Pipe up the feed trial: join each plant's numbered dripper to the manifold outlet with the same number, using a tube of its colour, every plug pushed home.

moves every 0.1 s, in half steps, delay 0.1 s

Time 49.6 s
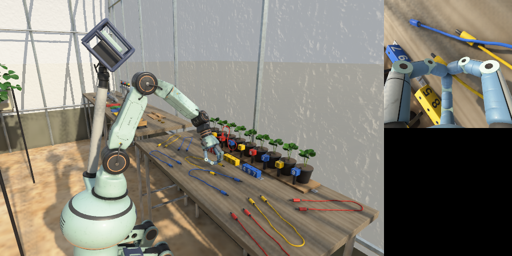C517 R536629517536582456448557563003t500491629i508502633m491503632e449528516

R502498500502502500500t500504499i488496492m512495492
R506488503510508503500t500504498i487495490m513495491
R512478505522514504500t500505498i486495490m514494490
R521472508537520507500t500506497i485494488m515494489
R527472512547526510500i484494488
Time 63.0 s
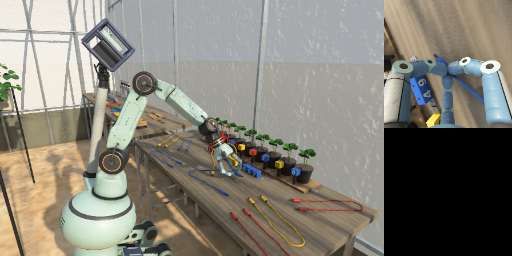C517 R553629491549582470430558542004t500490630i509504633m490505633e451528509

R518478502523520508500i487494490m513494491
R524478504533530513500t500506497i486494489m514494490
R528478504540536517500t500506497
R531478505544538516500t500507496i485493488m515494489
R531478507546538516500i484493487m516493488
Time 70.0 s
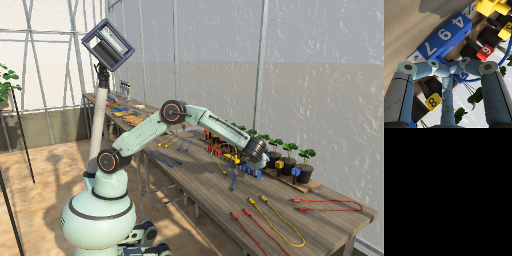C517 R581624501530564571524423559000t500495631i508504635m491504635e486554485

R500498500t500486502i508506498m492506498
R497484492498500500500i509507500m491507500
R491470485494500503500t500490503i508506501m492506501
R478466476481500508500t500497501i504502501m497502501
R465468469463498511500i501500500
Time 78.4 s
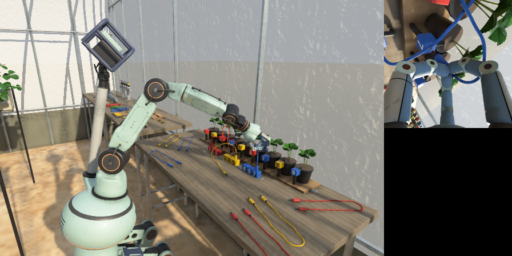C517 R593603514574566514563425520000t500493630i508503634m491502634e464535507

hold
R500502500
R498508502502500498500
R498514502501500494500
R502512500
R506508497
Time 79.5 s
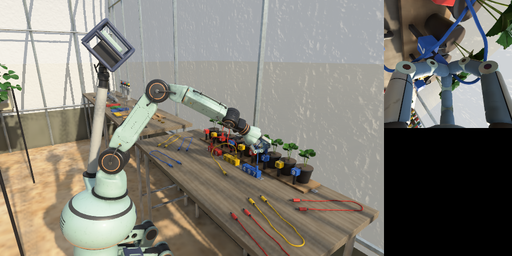C517 R594606514576564515561423519000t500493631i508503634m491502634e466536507

R500508500
R500510500
R500512500
hold
R500510500
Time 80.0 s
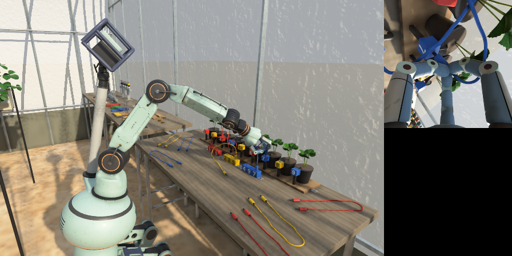C517 R594607514576563515561423519000t500494630i508503634m491503634e466536507

hold
hold
R502516500
R500522500
R502524500
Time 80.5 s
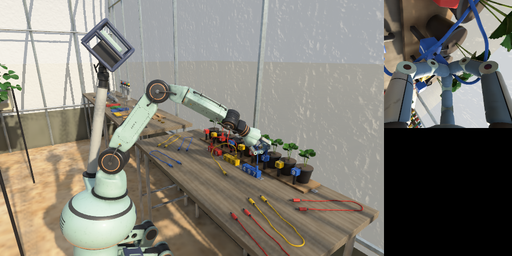C517 R594608514576563515561423519000t500494630i508504634m491503634e467536507

R502526500
R502530500
R502534500
R504538500
R506536499
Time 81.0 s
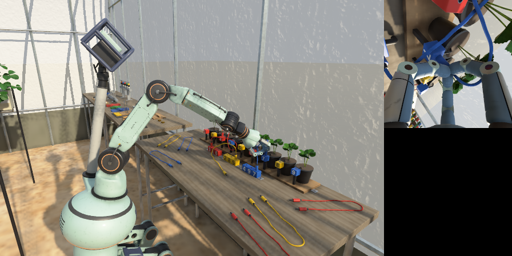C517 R594610514576563515560422519000t500496630i508505634m491505634e467536507

R504536500
R506534501
R506524501i473483472m528484471
R506514501
R506504499t500513488
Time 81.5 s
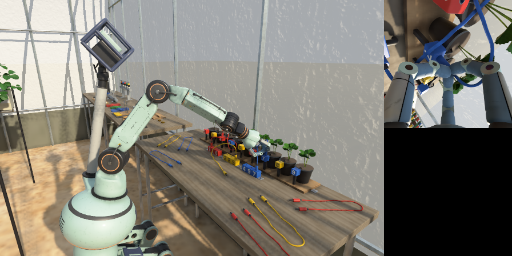C517 R594610514576563515560422519000t500497630i508506634m491505634e467536507

R506496499
hold
R504498500
hold
hold
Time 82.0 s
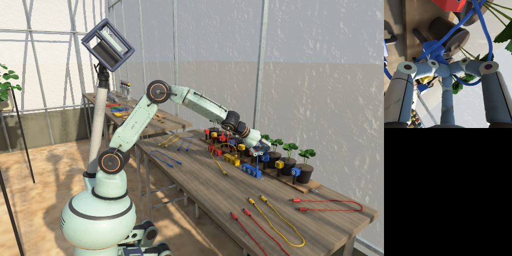C517 R594610514576564515561423519000t500495630i508504634m491503635e467536507

R502496500
R502494500
hold
R502494500
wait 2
R502504500t500514488i475487474m525488473
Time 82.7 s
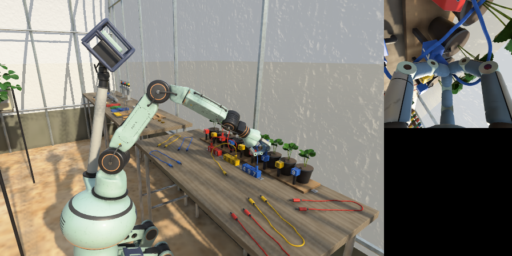C517 R594609514575564515561423519000t500494631i508503634m491503635e467536507

R502510500t500503495i487494486m514495486
R502506500t500491501i502503496m498503495
R500500500t500487502i508506498m492507498
R494482499t500485504i510507500m491508499
R484464495498498500500t500487504
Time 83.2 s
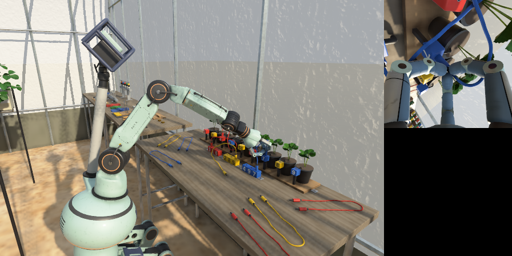C517 R594609514576564515561423519011t500486631i511507631m488506631e467536507

R469446491494494505500t500492502i504502501m497502501
R457434486491490507500t500499500i500500501
R448422478483484512500t500503499
R446420475475478516500t500504499
R445420473467474519500
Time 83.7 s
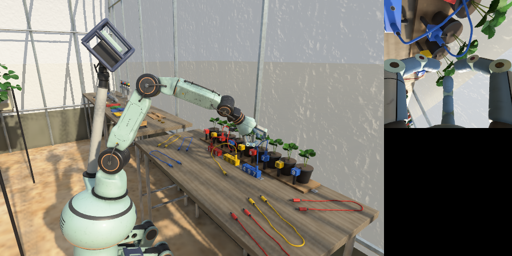C517 R583592510570570515563430533024t500479633i517510633m483510633e456530506

R443422471464470523500
R441424473462468525500t500501500
R440430479460464526500
R442456497460464526500
R445484515458462528500
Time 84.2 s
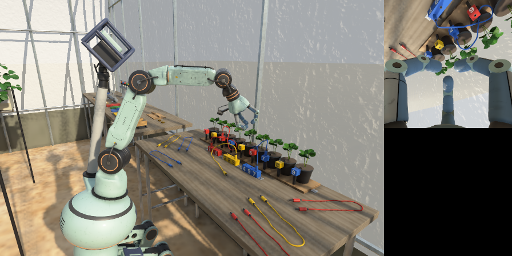C517 R566573503550587506559461571022t500481633i517510633m483510633e449526505

R451520538458462528500
R456550554460464526500
R461572556460466526500
R464584547462466525500
R467592535464466525500
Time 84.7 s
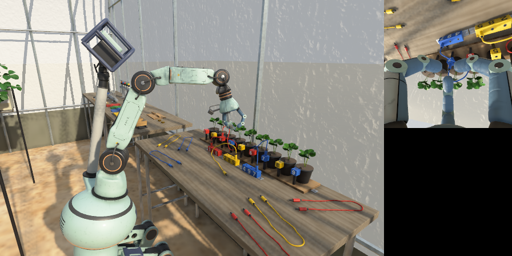C517 R553584514529594484535505593022t500481633i517509633m483510633e449527510

R470598525464466523500
R471600517464468523500
R471600511464468523500
R474598504466470521500
R476596502468472521500
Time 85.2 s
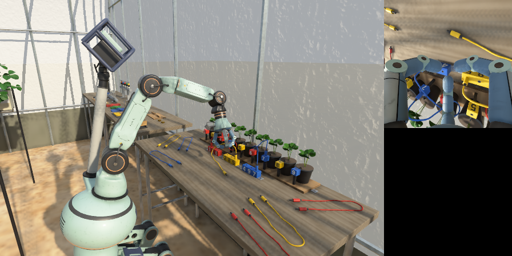C517 R545611518517589458500542591022t500481633i517509633m483510633e455531516

R482588496473476516500
R487578489481482512500
R495558484491490507500
R501536486496496504500
R501516492
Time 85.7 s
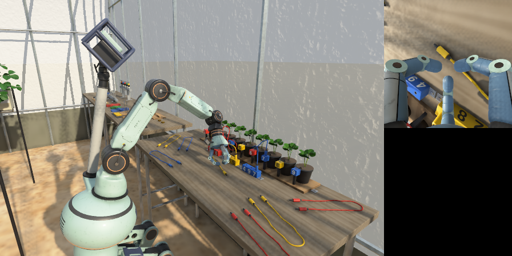C517 R542631516515582445480557580022t500481633i517509633m483510633e462536521

hold
hold
hold
R502502496
R501504494
R501506492
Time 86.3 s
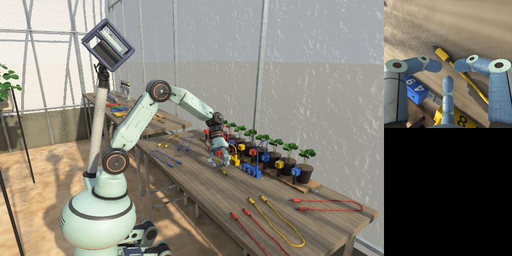C517 R542632514514582445479557580022t500481633i517509633m483510633e463537521

R501504492
R501504492
R501506492
R501506494
R501506494
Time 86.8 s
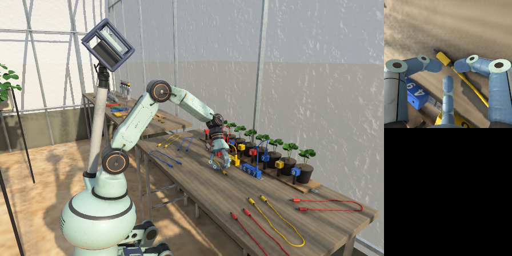C517 R542634512514582445479557580022t500481633i517509633m483510633e464537521

R501506492
R501506492
R501504492500502498500
R501506492
R500508496
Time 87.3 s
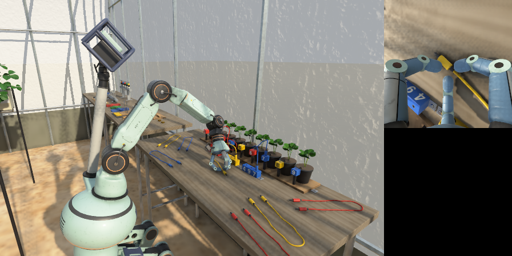C517 R542635510514582445480557580022t500481633i517509633m483510633e464538520

R500510500
R500510500
R500510500
R500500500
Ri500501500
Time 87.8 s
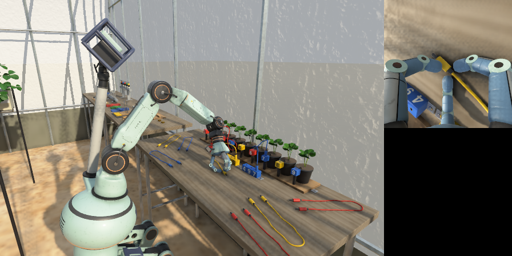C517 R542637510515582445481557580022t500481633i516508633m483509632e465538520

hold
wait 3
R500502500498498502500t500505500i495498500m504498500
hold
R500504498i495497500m504498500
R500504498t500504500i495497500m505498500
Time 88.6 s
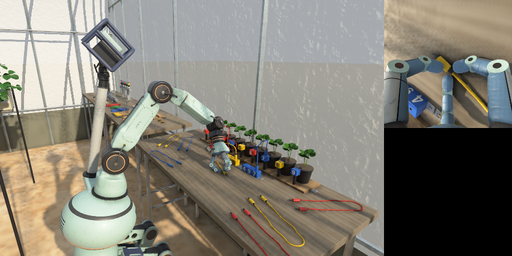C517 R543637510514582444479557579016t500484633i513508633m485508633e465538520

Rt500504500i496497500
R500504500t500499500i495497500m504498500
Ri499500500m504498500
R500504500m502499500
R500494498t500503499i496498497m503499498
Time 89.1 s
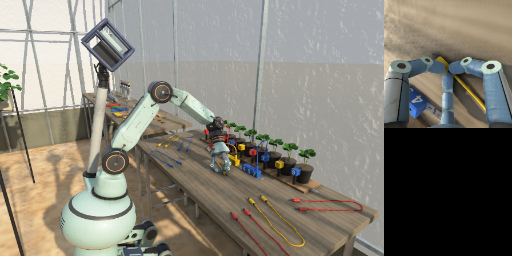C517 R542637510514582444479558579008t500485633i509505634m490505633e465538520

R500484498t500505498i494497496m504499497
R500476500m504498496
R500474500i494497496m505498496
R500472500t500503499i493497496m506498496
R502474500
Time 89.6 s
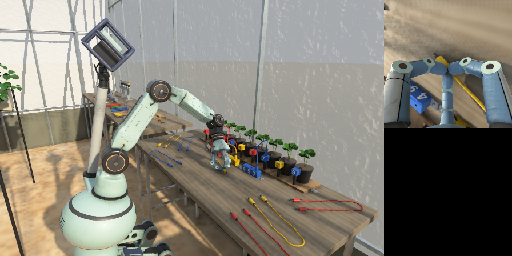C517 R542633510514582444479557579005t500489631i509504633m490504632e464537520

R502484502i493497495
hold
Rt500502499m507497496
hold
R500496500t500504498i491496493m509496494
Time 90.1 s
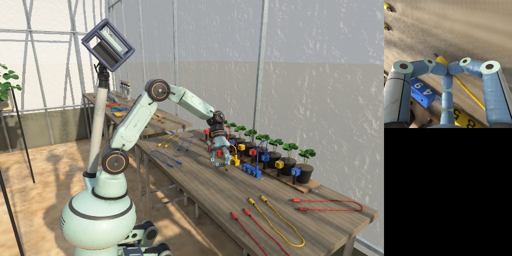C517 R543629510514582444479558579004t500490631i508504633m490504633e462536519

R502480504504506498500t500506497i488493490m512494491
R507460507512512495500t500506497i487494490m513494490
R511434515525522488500t500505497i486494489m513495490
R516416525535532483500t500506497i485493489m514494489
R519412529538536481500i485493488m515494489
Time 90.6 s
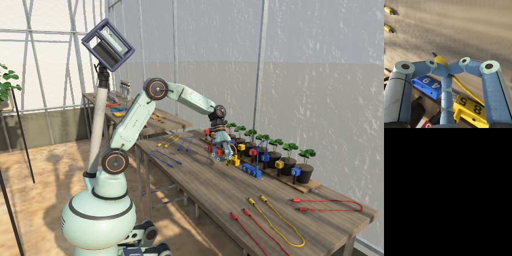C517 R544621512513586451490550586001t500493629i508503633m491503633e460534517

R517414531540536480500t500507496i484492487m516493488
R511416531540536478500t500508495i483492486m517493487
R505418534540538478500i482491485m517493486
R499420538540538480500t500509494i481491484m518492485
R496424543542536480500i481491483m519492484
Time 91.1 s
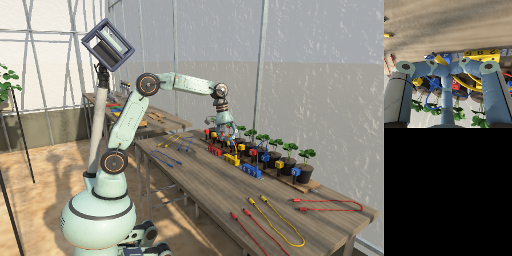C517 R547598521520596480528514595001t500493630i508503633m491503633e452528513

R498440544540536480500t500510493i480490482m519491483
R506456546540538478500m520491482
R518482547540536478500t500511492i479490480
R530502544542536478500i478489480m521490481
R544522544542536480500t500512492i478489479m522490480
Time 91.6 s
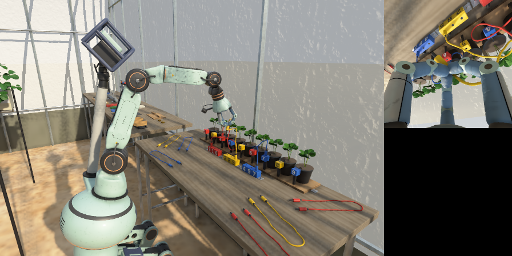C517 R549583535537593507558471576001t500493630i508503633m491503633e442524510

R554538544540536480500t500512491i477489478m522490479
R558552543538536479500t500513490i476488477m523489478
R556558539536532481500i476488476m523489477
R549562532529526483500t500514489i475487475m524488476
R538560525519518488500
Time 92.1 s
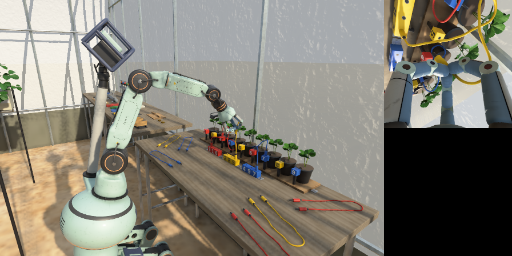C517 R564593547558578523569437537001t500493630i508503634m491503634e446526511

R523550516511510493500i474487474m525488475
R513534507t500515488i474487472m525488473
R504518502t500512491i477488478m522490479
R500506502t500511493i479489481m520491482
hold
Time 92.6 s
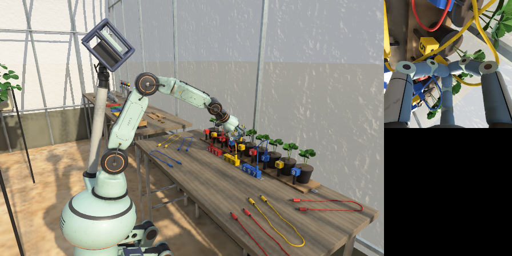C517 R570604550565572525568430524000t500494630i508503634m491503634e451528513

hold
R500504500501500494500
R498508500503500486500
R498508502503500484500
R500506500503500486500
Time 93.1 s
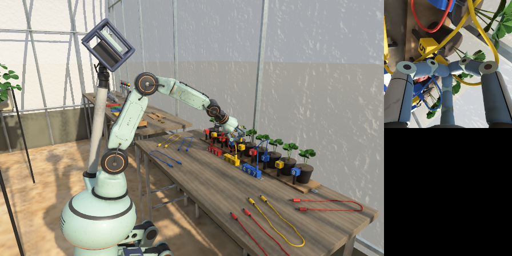C517 R570605550569568526564427523000t500494631i508503634m491503634e451528513

R502506498501500490500
R506506495
R506506497
R506506499
R506506499
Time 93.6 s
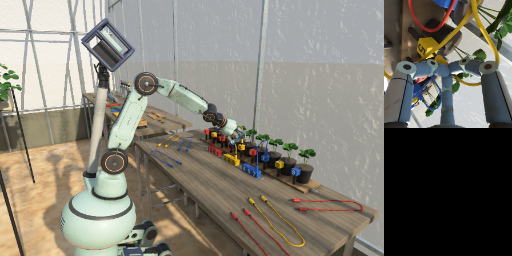C517 R571606550573563526558422523000t500494631i508503634m491503634e451528513

R506506497
R504506500t500512491i477488479m522489479
R502508500t500513490i475487476m524488476
R500510500t500515488i474486473m526487473
R500512500t500516487i473485471m527487471
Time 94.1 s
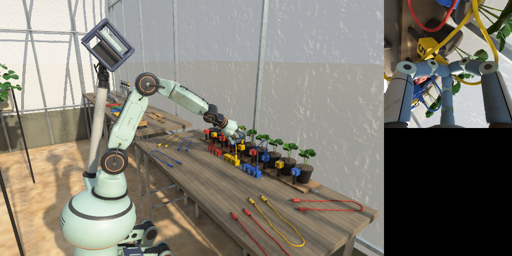C517 R572607550573563526558422523000t500494630i508504634m491503634e452529513

hold
hold
Ri472485471
hold
R502510502m527486471
R502516502
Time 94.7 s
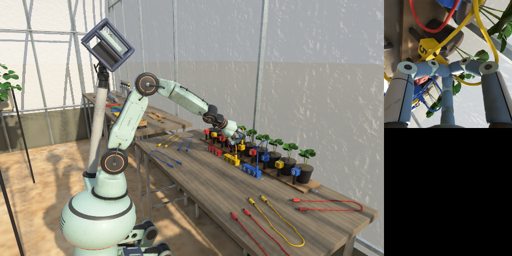C517 R572607550574562526558422522000t500495630i508504634m491504634e452529513

R502520500
R502522500
R502526502
R502530502498500502500i472484471
R504534502
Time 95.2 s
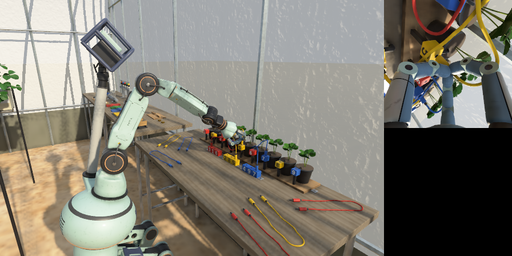C517 R572609550574562526558421522000t500496630i508505634m491505634e452529514

R504536504
R504536502
R506536501
hold
R508524503
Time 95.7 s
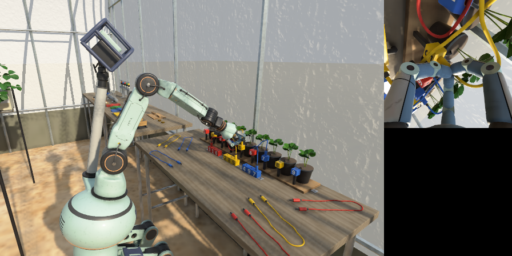C517 R571611550574561526557421522000t500498630i509507634m491507634e453529514

R508514503
R506504503
R506496503
R506496501
R504498502
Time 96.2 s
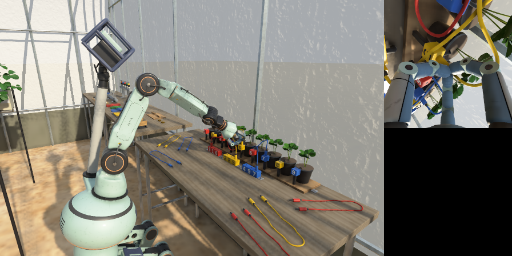C517 R572610550573563526559422523000t500496630i508505634m491504635e452529514

hold
hold
R504496502
R504494502
hold
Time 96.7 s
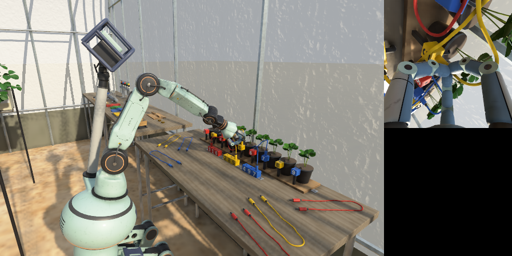C517 R572610550573563526559423523000t500495631i508504634m491503635e452529514

R502496500
hold
hold
R502504500t500514488i474487473m525488473
R502510500t500503495i486494486m513495486
R502508500t500491501i502502496m498503496
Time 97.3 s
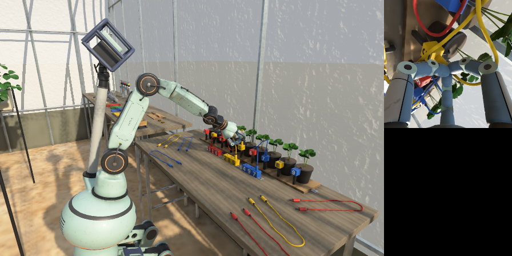C517 R572610550573563526559422523000t500495631i508504635m491503635e452529514

R500500500t500486503i508506498m492506498
R492484499t500485504i510507500m491507499
R480468496500498502500t500487504m492506501
R457460492501494508500t500492501i504502501m497503501
R435462488503488514500t500498500
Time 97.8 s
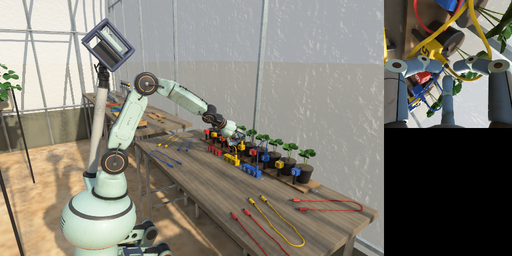C517 R570607549573563526559423523023t500480633i516510632m483509632e450528513

R415478489504482522500t500503499i499499500m501500500
R405498494504476528500m501499500
R402512498505472532500
R402520500505470534500
R402522500503470536500t500501500
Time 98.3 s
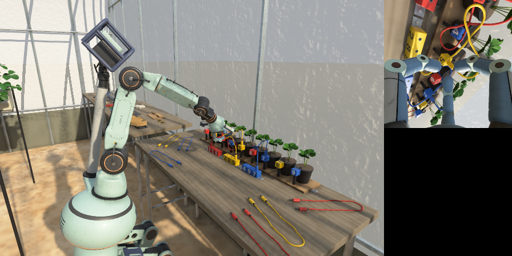C517 R546603548553575540568434532023t500480633i517509633m483510633e435522509

R404522500503470536500
R402524498505470536500
R404524500505470536500
R402524500505470536500
R406524502505472534500
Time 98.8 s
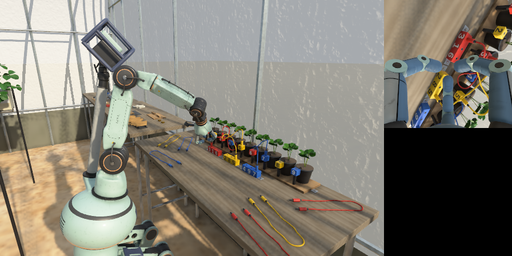C517 R519609549515584553575456550022t500481633i517509633m483509633e431521508

R418520501505474530500
R438516501502480524500
R466510501501488514500
hold
hold
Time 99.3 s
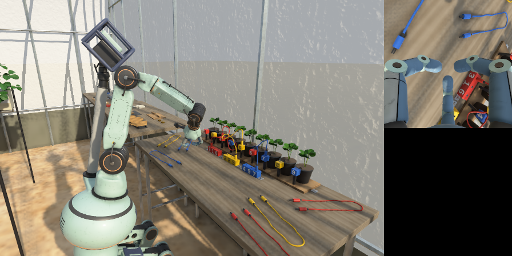C517 R499614549485582555572471563022t500481633i517509633m484509633e432521508

R500500500
hold
B500499500
B500496500
B501494500
B501491500
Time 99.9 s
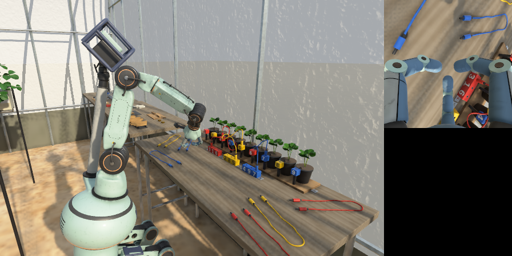C517 R499614549485582555572471563022t500481633i517509633m483509633e433521507

B501489500
B501487500
B501484500
B501481500
B502479500
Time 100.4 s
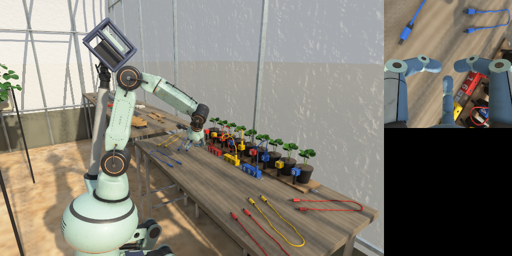C517 R503614544485582555572471563022t500481633i517509633m483509633e437521502

B502478500
B502476500
B502473500
B502471500
B502470500
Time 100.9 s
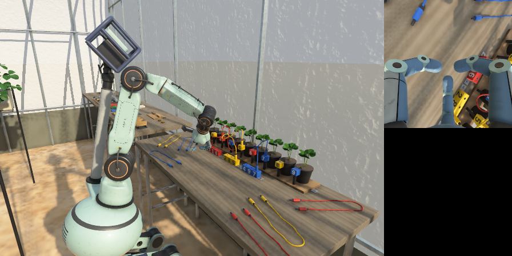C517 R511614533485582555572471563022t500481633i517509633m483509633e445521492

B503468501
B503467501
B503466500
B503464500
B503463500
